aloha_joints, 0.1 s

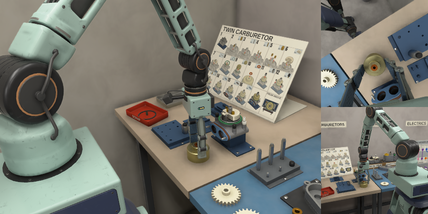R joints 67 47 -6 109 11 25 23, 167 -434 44, 0 1 -100, 97 -26 -1, 69. Torso joints 434. Base. Camera -539 -2 610, 81 -37 -46, -45 -89 -9
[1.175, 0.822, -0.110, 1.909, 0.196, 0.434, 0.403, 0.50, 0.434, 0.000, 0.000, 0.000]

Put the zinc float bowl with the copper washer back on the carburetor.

[1.173, 0.809, -0.113, 1.914, 0.195, 0.442, 0.404, 0.44, 0.434, 0.000, 0.000, 0.000]
